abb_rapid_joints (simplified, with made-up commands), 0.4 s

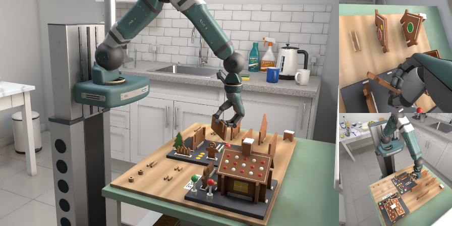R joints -8 36 103 38 -25, 517 66 95, -47 -32 -82, 69 44 -57, 2, tips 8 19 116, 20 35 106, 6 37 103. Torso joints 685. Base. Camera 886 -1111 489, -43 86 -28, 89 45 2
MoveAbsJ [-8.3,36.4,103.5,37.6,-24.9], v10, fine, tool0;
g_MoveTo 2.1;
Set_thumb [8.4,19.3,115.9];
Set_index [19.7,35.4,105.8];
Set_middle [6.1,37.2,103.1];
Set_torso [684.8];
Set_base [0.0,0.0,0.0];

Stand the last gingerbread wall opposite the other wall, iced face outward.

MoveAbsJ [-0.3,39.8,101.7,34.9,2.5], v150, fine, tool0;
g_MoveTo 0.6;
Set_thumb [8.1,22.0,113.8];
Set_index [19.4,34.2,104.9];
Set_middle [6.1,37.2,103.8];
